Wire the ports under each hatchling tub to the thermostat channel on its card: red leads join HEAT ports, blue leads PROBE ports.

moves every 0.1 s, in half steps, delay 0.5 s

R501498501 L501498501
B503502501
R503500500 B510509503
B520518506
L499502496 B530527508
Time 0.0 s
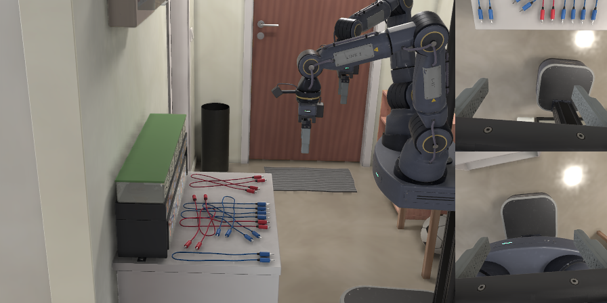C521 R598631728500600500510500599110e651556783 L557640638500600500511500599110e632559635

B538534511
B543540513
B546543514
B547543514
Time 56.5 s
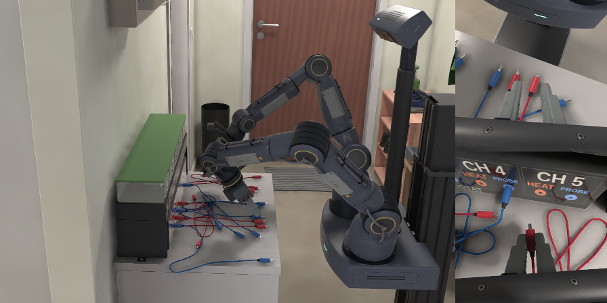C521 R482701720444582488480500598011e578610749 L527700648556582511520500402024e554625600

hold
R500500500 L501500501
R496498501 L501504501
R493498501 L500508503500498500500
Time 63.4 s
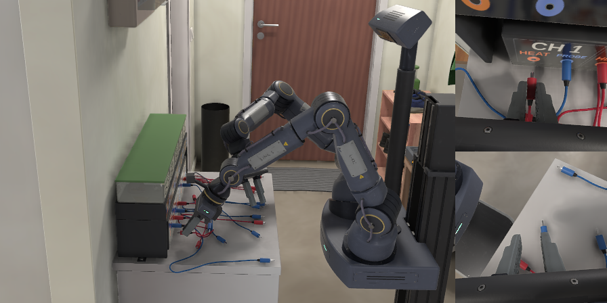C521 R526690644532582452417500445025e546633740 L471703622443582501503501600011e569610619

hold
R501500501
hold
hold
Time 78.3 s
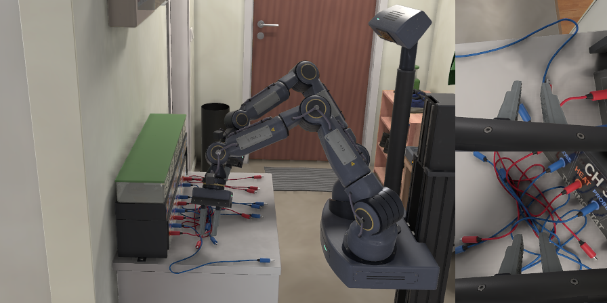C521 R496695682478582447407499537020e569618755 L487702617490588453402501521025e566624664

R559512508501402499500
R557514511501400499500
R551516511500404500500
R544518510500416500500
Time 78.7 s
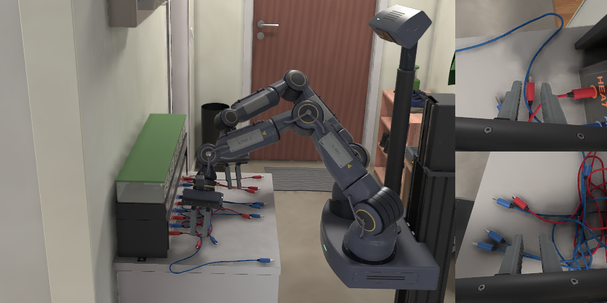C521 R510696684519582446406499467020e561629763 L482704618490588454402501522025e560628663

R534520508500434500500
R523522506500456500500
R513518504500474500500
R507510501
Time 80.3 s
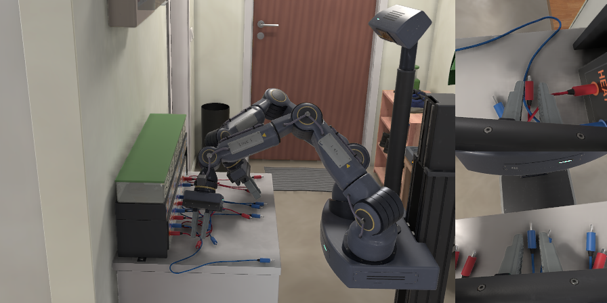C521 R528704688557582496494500400020e543643751 L482706619488582445402501522018e561632669

L500510500
L500510500
hold
hold
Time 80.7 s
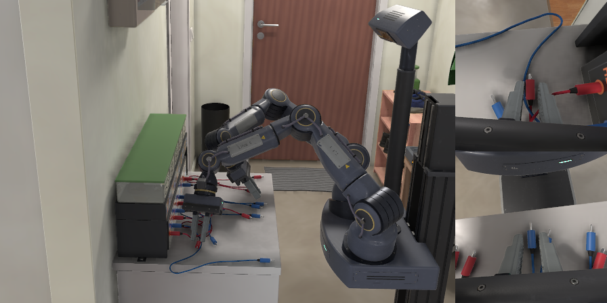C521 R528704688557582496494500400020e543643751 L482709619488582444402500522018e561634670

L503500497500500500482
hold
hold
L501502499
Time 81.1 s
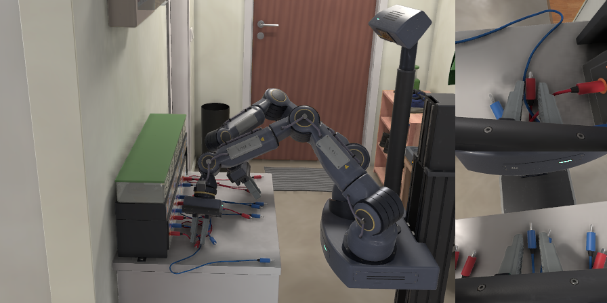C521 R528704688557582496494500400020e543643751 L481711619488582444402500522018e560635670

hold
hold
hold
hold
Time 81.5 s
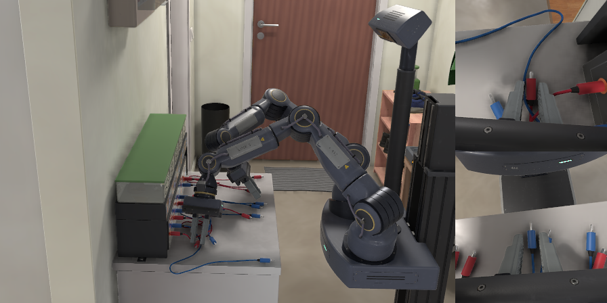C521 R528704688557582496494500400020e543643751 L481711619488582444402500522015e560635670

L503494489500502500500
L506486475500506500500
L510474459500514500500
L510460450500524500500
L511446446499540501500
L514438449499556501500
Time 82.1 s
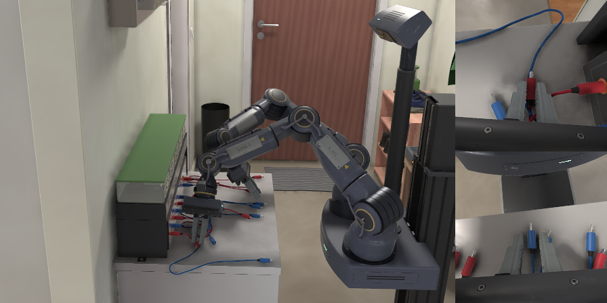C521 R528704688557582496494500400020e543643751 L481711619488582444402500522011e560635670

L517436463500570500500
L515438479500578500500
L508438491500584500500
L500440503500586500500
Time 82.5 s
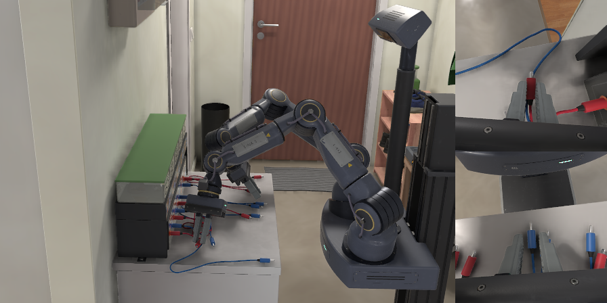C521 R528704688557582496494500400020e543643751 L483705611481582447406501535011e563628666

L480444517499582499500
L463446528500576500500
L452456531500562500500
L449470529500544500500
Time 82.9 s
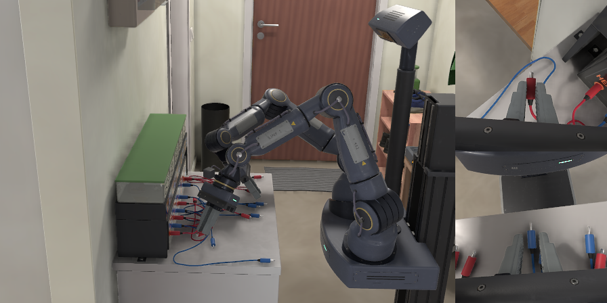C521 R528704688557582496494500400020e543643751 L486692604456582464437500578011e577610647

L458488520500524500500
L470498510501512501500
R503500500 L484502504
hold
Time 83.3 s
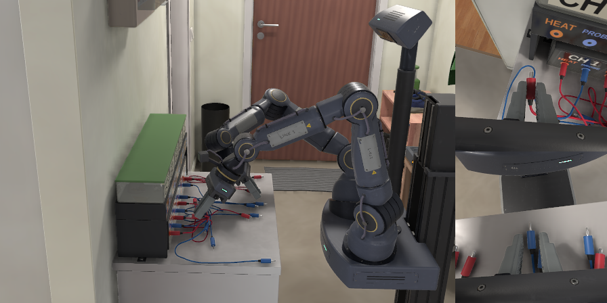C521 R528704688557582496494500400020e543643751 L480680608444582494489500599011e587603618

hold
hold
hold
L500498500
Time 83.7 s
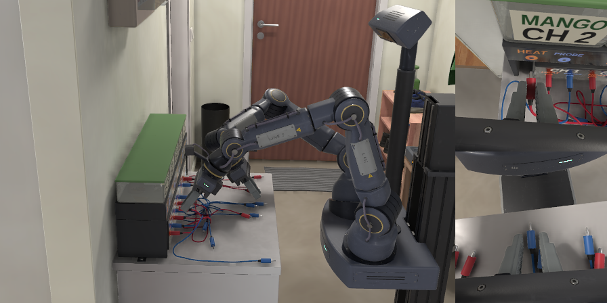C521 R528704688557582496494500400020e543643751 L472678612443582503506500600011e580605613

L494498500
L492500500
L490500499
L490500499
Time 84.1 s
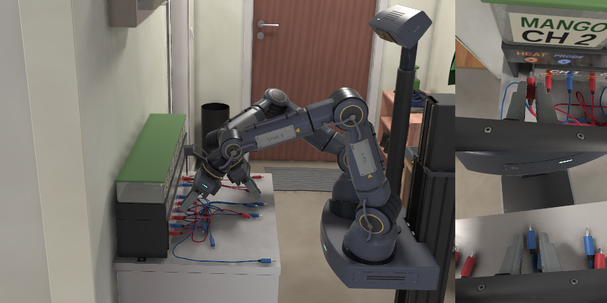C521 R528704688557582496494500400020e543643751 L472679612443582503506500600011e580605613

L492498500
L492498500
L492498500
L490498501
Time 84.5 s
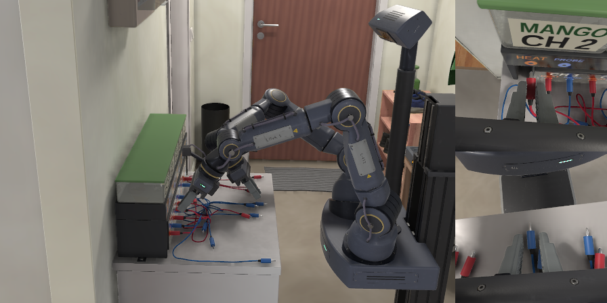C521 R528704688557582496494500400020e543643751 L470679612443582503506500600011e578606614

L490498501
L490498501
L486496500
L486494500
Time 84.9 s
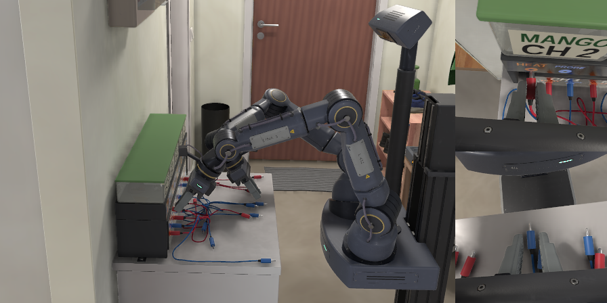C521 R528704688557582496494500400020e543643751 L468679612443582503505500600011e576607614

L484494501
L482494502
hold
hold
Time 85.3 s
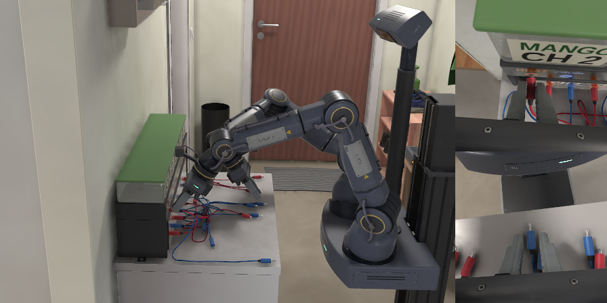C521 R528704688557582496494500400020e543643751 L466679612444583503505500600011e574608615

R510502501500500500497 L497496500
R518508501 L504496501
R521512501 L506496500e509496506
R520514500
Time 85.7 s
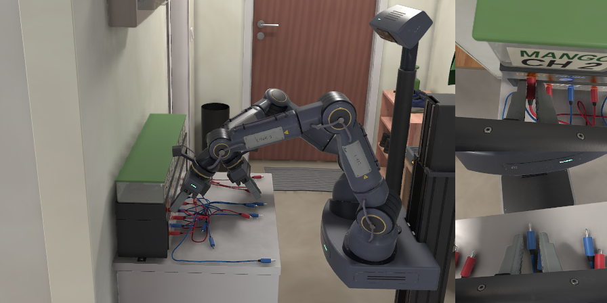C521 R529704688557582496494500400020e543643751 L465679612445584503505500600011e572609615

R514516500
R506518500
R503518500 L504496501
R501514501
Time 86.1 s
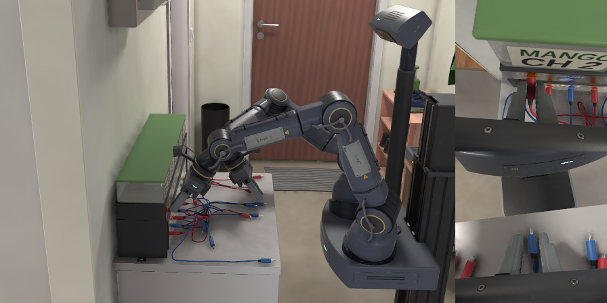C521 R531706688557582496494500400017e543643752 L465679612444583503505500600011e573608615

R500506500
R497502500 L504496501499502501500
R493500501
R490500501
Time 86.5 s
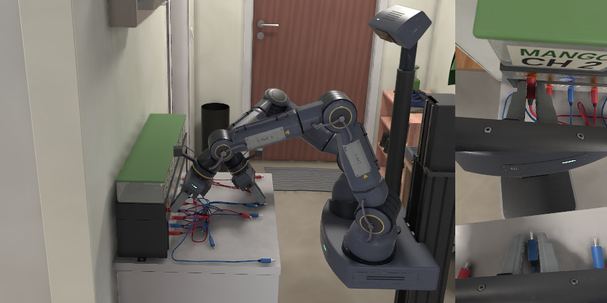C521 R532709688557582496494500400017e543643753 L465679612444582503505500600011e573608616

R489500500
R492500500
hold
hold
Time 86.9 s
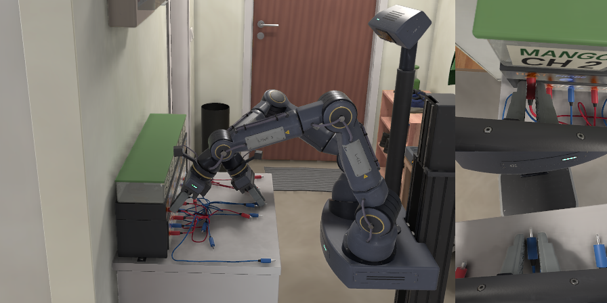C521 R532711688557582496494500400017e543644752 L465679612443582503506500600011e573608616

R501498501500500500483
hold
hold
hold
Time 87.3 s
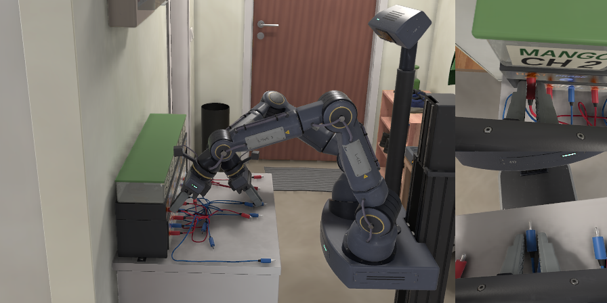C521 R530711688557582496494500400017e542645752 L465679612443582503506500600011e573608616

hold
hold
hold
hold
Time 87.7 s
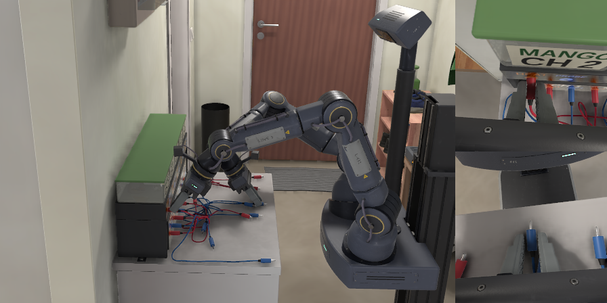C521 R529711688558582496494500400012e542645752 L465679612443582503506501600011e573608616

L503498500
hold
hold
hold
L503498500500500500513
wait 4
L501498501
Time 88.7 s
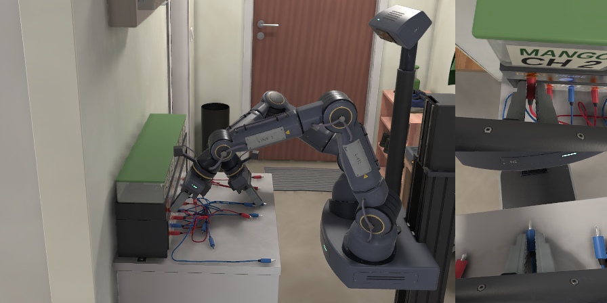C521 R529711688558582496494500400011e542645752 L465679612443582503506500600011e573608616

R500494500500502500500 L504492501500498500500
R499480501500506500500 L514478503501496501500
R497464506500516500500 L528466506501484501500
R489452514501536501500 L545462511500462500500
R479450524500556500500 L554470520499440499500
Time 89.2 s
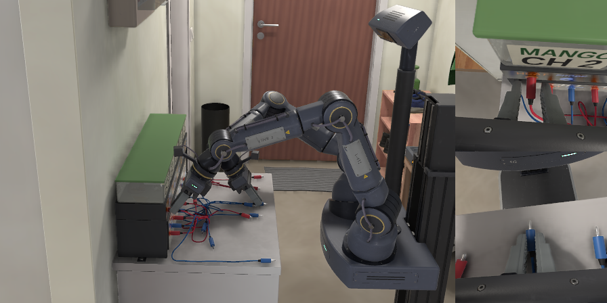C521 R530711688558582496494500400011e542645752 L465679611443582503506500600024e573608616

R470458533500574500500 L557486522499420499500
R465470536500584500500 L554506522500406500500
R462478536500588500500 L548520520499402501500e487538653
R461482537500590500500 L542532514497400500500
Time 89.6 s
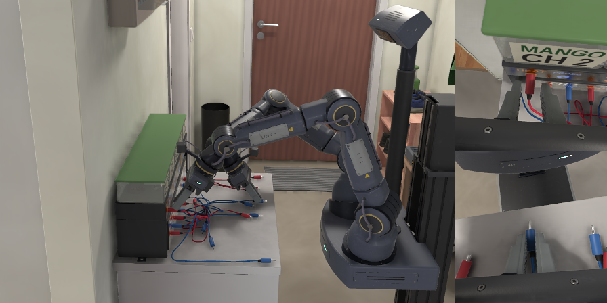C521 R529707689557582493489500401011e543643753 L468676612443582501501500600024e577606617

R458486540500590500500 L540542514500400500500
R455490540500588500500 L537554511500402500500
R452494540501588501500 L534570511500406500500
R449494543501590501500 L531582511500416500500
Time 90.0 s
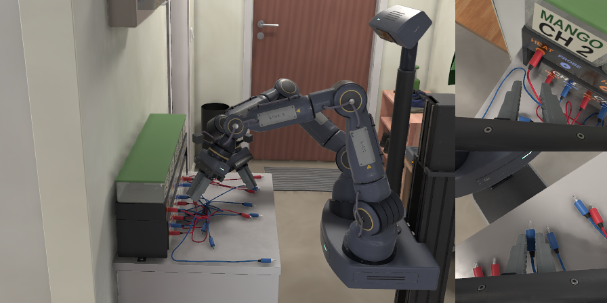C521 R523699695547582467442500419011e555636763 L479673616451583472449500586024e583605637

R449496543500588500500 L524586507500440500500
R448500544500590500500 L517578506500462500500
R446504546501592501500 L508562503501480501500
R448504547501588501500 L503536500501494501500
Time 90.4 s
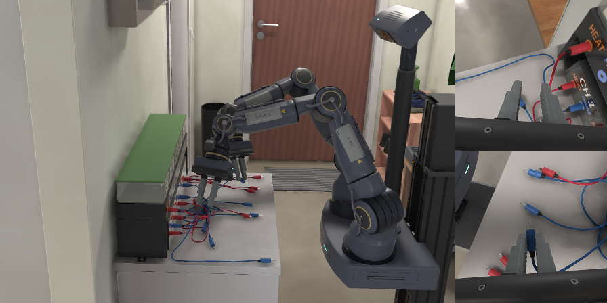C521 R513696703517582445404500471011e570627771 L487681620482582446405500531024e574618663

R447506548501588501500 L501514499
R444510548500590500500 L501504499
R444512546500584500500
R444514546500580500500
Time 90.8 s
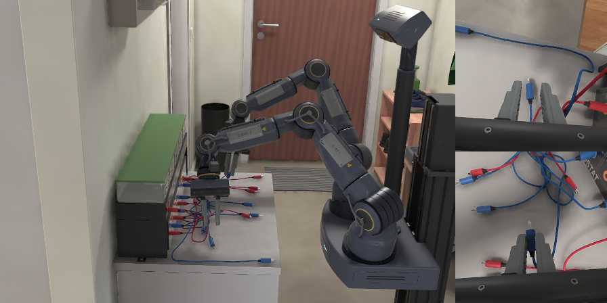C521 R502696712480582446407501536011e582618769 L492699622509582443401501484024e561633670

R444518540503568500500
R445520533503556500500
R453518519501536501500
R469514509501518501500
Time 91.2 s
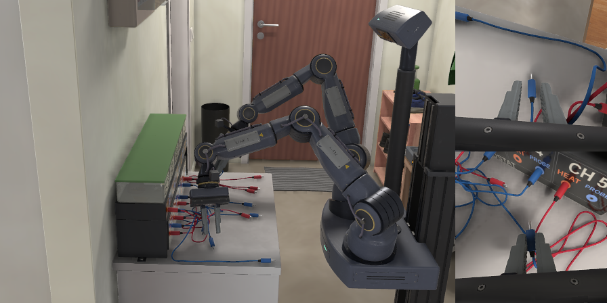C521 R490698722451582469447500585011e585612760 L492704622511582444402500481024e560635671

R486508503
R497502500
R501498499500500500500
R501498499
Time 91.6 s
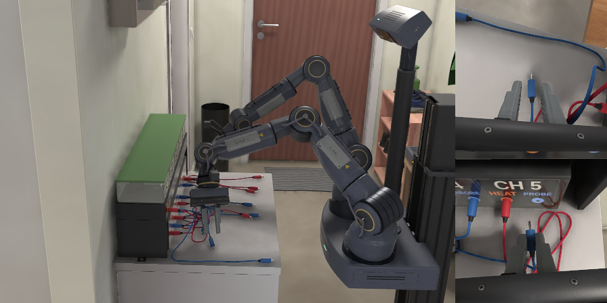C521 R478702731443582497494500600011e576610746 L492704622510582444402500482024e560635671

hold
hold
hold
hold
R500498497
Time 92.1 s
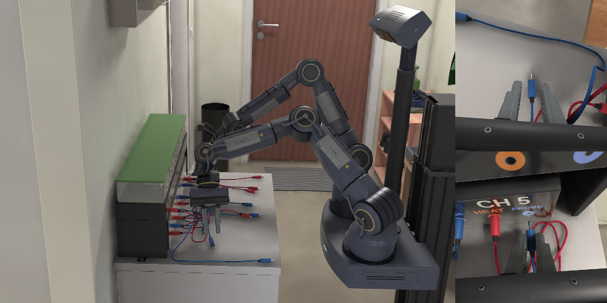C521 R474704732442582502503500600011e572612742 L492704622511582444402500482024e560635671

R497496497
R493496496
R492496497
R492498500
R492498500
R492498500
R492498500
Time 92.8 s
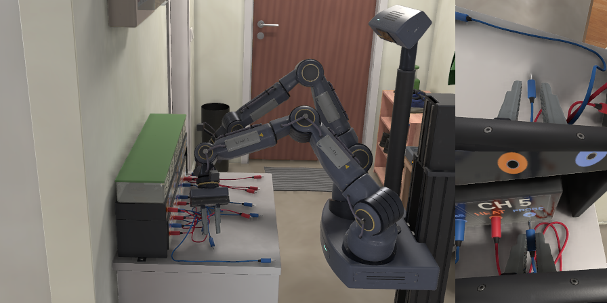C521 R473704732443582501503500600011e571612742 L492704622511582444402500482024e560635671

R489498497
R489498497
R490498496
R492498497
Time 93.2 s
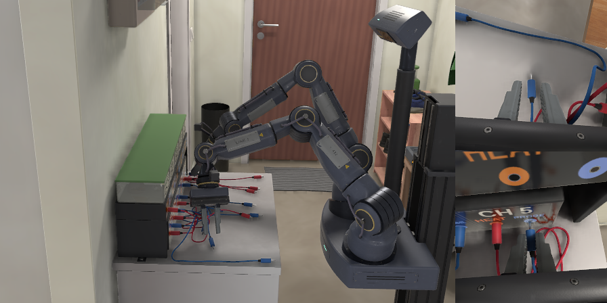C521 R471704732443582502503500600011e570613742 L492704622510582444402500482024e560635671

R489498497
R486496497
R489496497
hold
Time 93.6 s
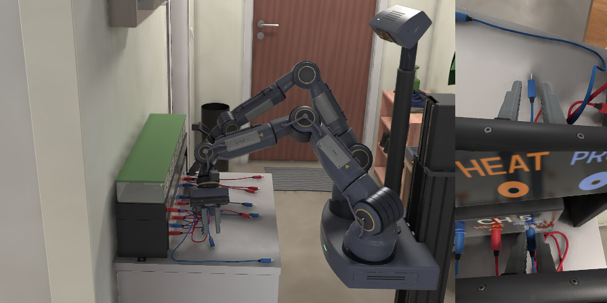C521 R469704732443582502503500600011e568614742 L492704622510582444402500482024e560635671

R489496497
hold
hold
R496498496 L501500499510498501500
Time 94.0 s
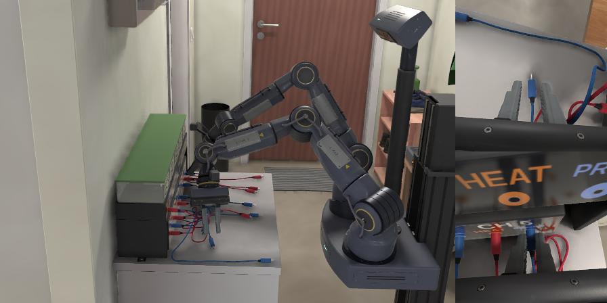C521 R468704732444583502503500600011e567614742 L492704622510582444402500482024e560635671

R503498497 L500502497521494504500
R504498496 L500506494531490505500
L501510496533490507500
L501512496530492507500
L501516499524494507500
L501520499513496504500
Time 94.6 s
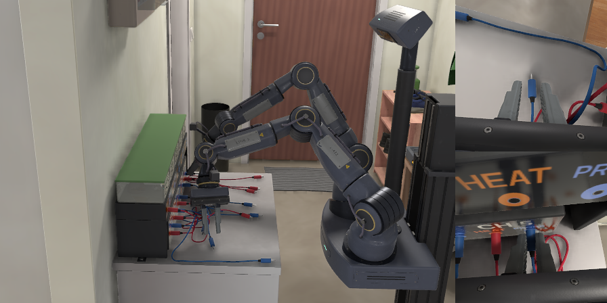C521 R468704732444583502503500600011e567614742 L492704622510583446402500481024e560634670

L501520499
L503518500
L503514500
hold
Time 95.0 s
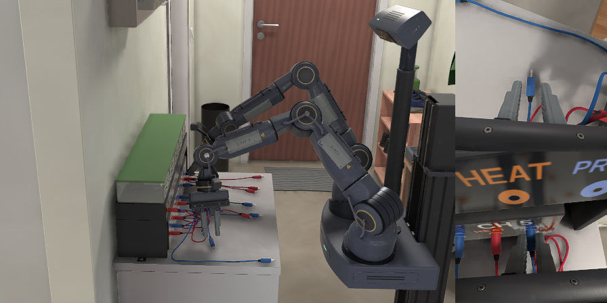C521 R468704732443582502503500600011e567614742 L492706622509594466403500475024e559628660

hold
L503498497500500500476
hold
L501500499
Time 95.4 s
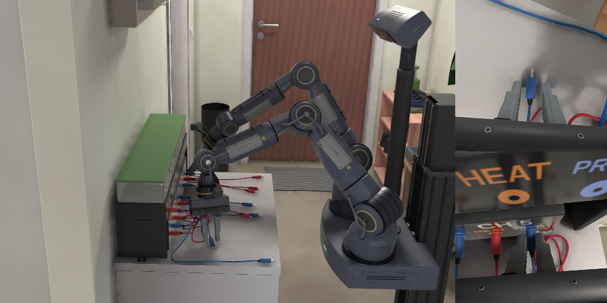C521 R468704732442582502503500600011e567614742 L492711622508595471404500473024e558628659

hold
hold
hold
hold
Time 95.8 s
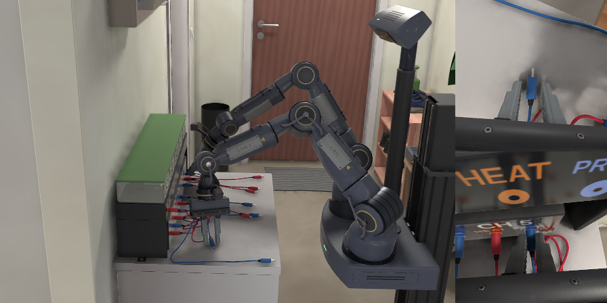C521 R468704732442582502503500600011e567614742 L492711621508595471404500473024e558628659

hold
hold
hold
L503498497
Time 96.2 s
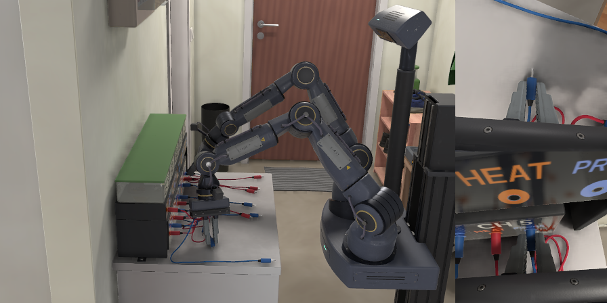C521 R468704732442582502503500600011e567614742 L492711622508595471404500473011e558628659

hold
hold
L501500499
hold
R504498496500498500514
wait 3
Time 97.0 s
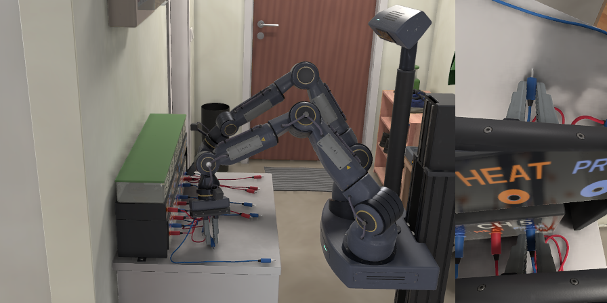C521 R468704732442582502503500600011e567614742 L492711621508595471404500473011e558628659

hold
hold
R503496500 L501496499
R510484499500496500500 L501486499500502500500
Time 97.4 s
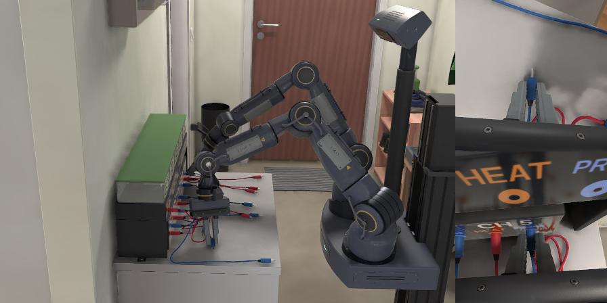C521 R468704732442582502503500600011e568614742 L492711621508595471404500473011e558628659

R523472494500488500500 L500470500500504500500
R541466487499468499500 L499450504500512500500e514488500
R555466479499444499500 L497436508497520500500
R561472476500428500500 L494430514496534499500
R563480470501418501500 L492430517494546500500
